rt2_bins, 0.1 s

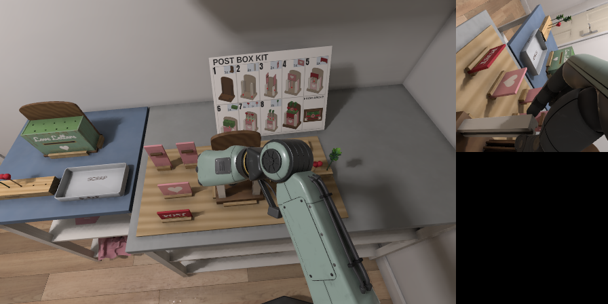R 590 107 971, 49 -9 -87, 24 97 4, 16, tips 19 32 148, 21 80 150, 9 53 77, -13 51 69. Base. Camera 283 143 1506, 56 -12 -82, -28 -96 -5

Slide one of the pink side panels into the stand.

0 128 128 129 128 128 128 210 128 128 128 128 128 128 128 128 130 128 128 129 128 128 128
